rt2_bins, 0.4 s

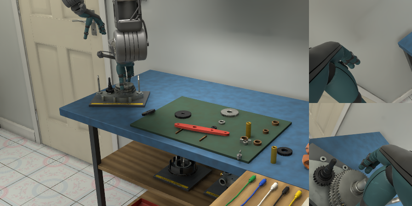R 211 87 879, 0 0 -100, 69 73 0, 88, tips 15 -5 124, 24 98 125, 6 98 125, -10 40 65. L 299 491 1012, 1 0 -100, -99 -17 -1, 96, tips 15 12 123, 21 -106 124, 4 -106 125, -13 -107 122. Base. Camera -648 -1366 1473, 53 76 -38, 81 -59 -5

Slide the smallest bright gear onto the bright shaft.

0 129 127 175 128 128 126 21 128 128 128 128 128 128 128 128 128 128 128 128 128 128 128 128 128 128 0 128 128 128 128 128 128 128 128 128 128 128 128 128 128 128
